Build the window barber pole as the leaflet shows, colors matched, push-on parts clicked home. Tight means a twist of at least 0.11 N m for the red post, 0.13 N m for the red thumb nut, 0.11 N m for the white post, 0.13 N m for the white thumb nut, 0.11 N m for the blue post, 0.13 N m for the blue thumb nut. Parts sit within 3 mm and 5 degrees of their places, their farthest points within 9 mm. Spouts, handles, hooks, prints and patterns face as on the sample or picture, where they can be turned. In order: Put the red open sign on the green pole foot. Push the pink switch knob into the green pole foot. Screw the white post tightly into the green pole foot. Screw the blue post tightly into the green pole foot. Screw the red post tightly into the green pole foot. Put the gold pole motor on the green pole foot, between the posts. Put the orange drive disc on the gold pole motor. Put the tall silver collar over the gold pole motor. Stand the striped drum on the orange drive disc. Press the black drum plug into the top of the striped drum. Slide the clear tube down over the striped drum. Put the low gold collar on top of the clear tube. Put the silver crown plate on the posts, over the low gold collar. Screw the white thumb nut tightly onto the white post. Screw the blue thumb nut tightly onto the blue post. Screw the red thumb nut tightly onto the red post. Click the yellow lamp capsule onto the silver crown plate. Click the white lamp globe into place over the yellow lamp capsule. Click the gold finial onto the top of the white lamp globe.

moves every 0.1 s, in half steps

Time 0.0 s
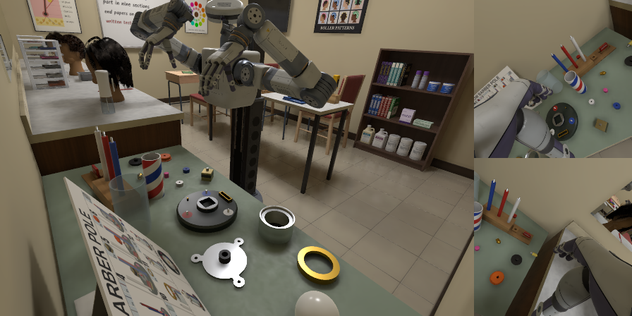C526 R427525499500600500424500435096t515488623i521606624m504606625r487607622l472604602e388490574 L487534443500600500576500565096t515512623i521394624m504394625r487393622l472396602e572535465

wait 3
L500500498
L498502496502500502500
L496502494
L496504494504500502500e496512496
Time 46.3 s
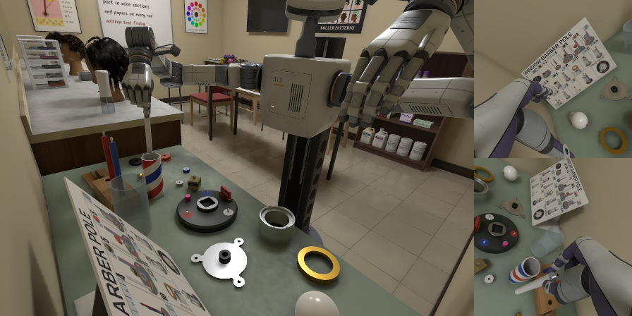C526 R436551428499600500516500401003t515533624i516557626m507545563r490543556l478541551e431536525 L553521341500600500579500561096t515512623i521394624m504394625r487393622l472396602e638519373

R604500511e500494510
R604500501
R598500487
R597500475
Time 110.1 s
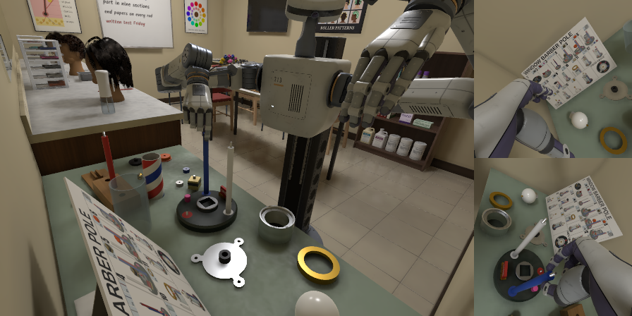C526 R480560412500600497517497401008t514531624i524562625m507545569r490541561l478541555e433539503 L553521341500600500579500561096t515512623i521394624m504394625r487393622l472396602e638519373

Rt490506500i510494500
R500500500t499510499i501491499
Rt508514497i493486496
Rt512517495i491483493
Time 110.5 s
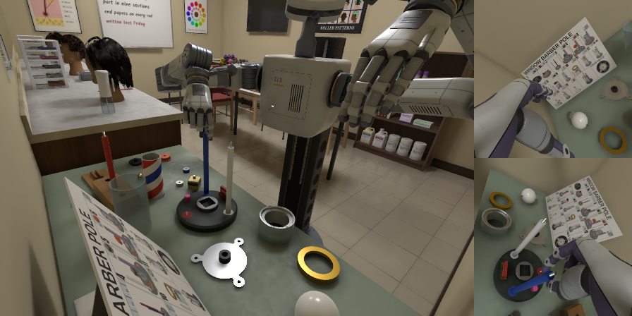C526 R480560412500600497517497401000t509538624i528555625m507545569r490541561l478541555e433539503 L553521341500600500579500561096t515512623i521394624m504394625r487393622l472396602e638519373

Rt514511497i493486494
Rt514512496
Ri493485493
Rt513515494i492485492
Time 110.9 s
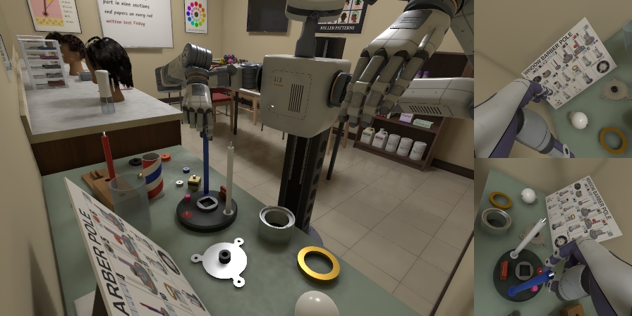C526 R480560412500600497517497401000t511537624i528555625m507545569r490541561l478541555e433539503 L553521341500600500579500561096t515512623i521394624m504394625r487393622l472396602e638519373

Rt513516493i492484492
Rt513517493
Rt511520492
hold
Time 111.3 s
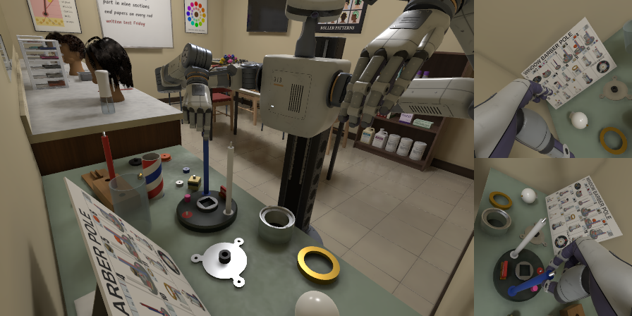C526 R480560412500600497517497401003t517534625i520558625m507545569r490541561l478541555e433539503 L553521341500600500579500561096t515512623i521394624m504394625r487393622l472396602e638519373

hold
Rt505500500i496501500
Rt506497500i496504500
Ri496504500
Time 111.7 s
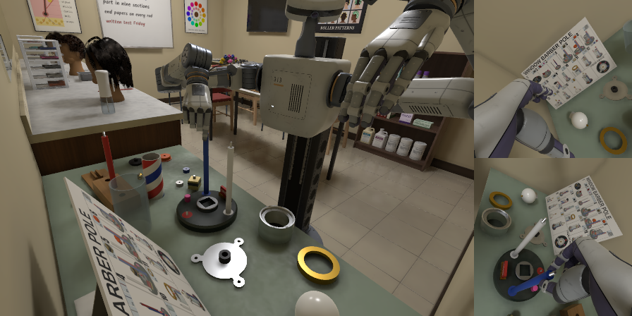C526 R480560412500600497517497401007t522531625i516561625m507545569r490541561l478541555e433539503 L553521341500600500579500561096t515512623i521394624m504394625r487393622l472396602e638519373

Rt499498499i502503499
Rt490500499i508501500
Rt485503500i513498500
Rt487505500i512495500
